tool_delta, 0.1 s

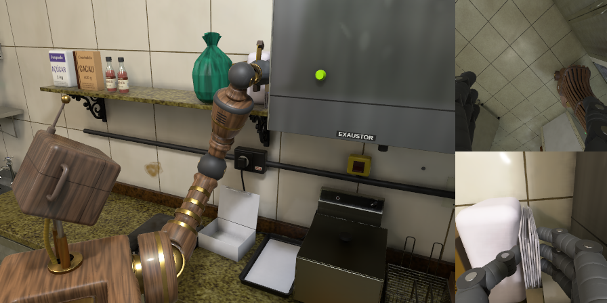R 144 133 1179, 45 4 89, 90 0 -45, 13, tips 0 -16 143, 23 14 146, 0 14 146, -23 14 146. L -1086 517 845, 0 100 0, 95 0 33, 126, tips 0 76 145, 23 -74 147, 0 -74 147, -23 -74 147. Camera 888, 0 34 94, 100 0 0

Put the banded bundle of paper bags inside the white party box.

R509501485500500500487t500525487i500486495m500486495r500486495 L500500500
